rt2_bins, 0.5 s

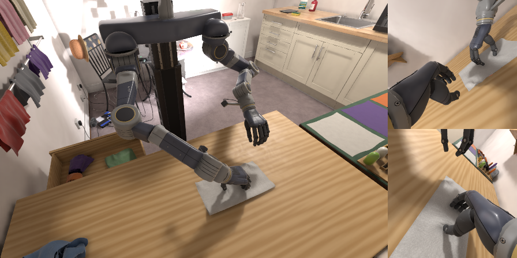R 577 46 796, 0 4 -100, 0 100 4, 53, tips 15 12 124, 21 79 125, 4 81 126, -13 78 121, -27 79 110. L 470 208 872, 42 -7 -90, -89 13 -43, 29, tips 15 -25 124, 21 -69 125, 4 -69 125, -13 -69 122, -28 -71 110. Base. Camera 879 -232 1449, -69 27 -67, 39 92 -3

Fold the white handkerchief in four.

0 128 131 128 128 128 128 147 128 127 128 128 127 128 128 125 128 128 125 128 128 125 128 128 128 128 128 128 128 178 128 128 128 128 128 128 128 128 128 128 128 128 128 128 128 128 128 128
